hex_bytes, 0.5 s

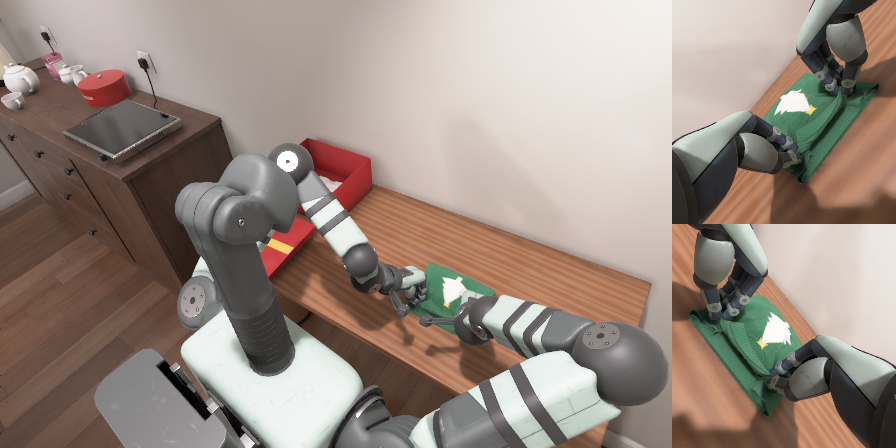R 190 835 566, -5 98 18, 42 -14 90, 0, tips 14 28 104, 18 41 105, 3 39 105, -11 38 102. L 100 835 628, 19 98 0, -74 14 -66, 0, tips 13 -30 105, 18 -41 105, 4 -39 106, -11 -38 102. Base. Camera 863, -8 67 73, 99 11 0

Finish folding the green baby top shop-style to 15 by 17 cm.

800800800800800800A4C7C65DF8CB81B9FA8847F599584A7FC8D5804800800800800800800AB57CCA298C882062F8777F667E8407FA706800800800800
